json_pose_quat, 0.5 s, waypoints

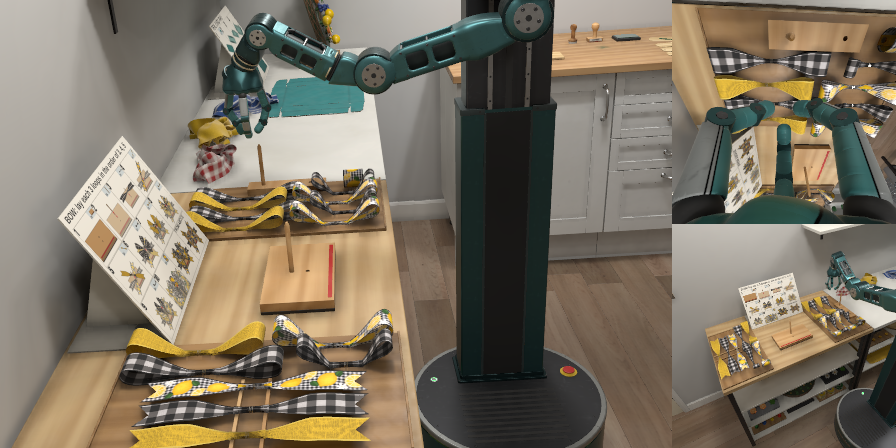R -3 -627 1062, 2 2 -100, 48 88 2, 26, tips 0 -21 152, 18 11 152, -18 10 152. Base. Camera 1773 -385 1633, -91 -3 -42, 0 100 -7
{"arm": {"position": [-0.003, -0.627, 1.062], "rotation": [0.006, 0.245, 0.969, 0.010], "gripper": 0.026, "thumb": [0.000, -0.021, 0.152], "index": [0.018, 0.011, 0.152], "middle": [-0.018, 0.010, 0.152]}, "base": [0.000, 0.000, 0.000]}

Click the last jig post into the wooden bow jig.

{"arm": {"position": [-0.085, -0.616, 1.020], "rotation": [-0.001, 0.268, 0.963, 0.002], "thumb": [0.000, -0.022, 0.152], "middle": [-0.018, 0.011, 0.152]}}
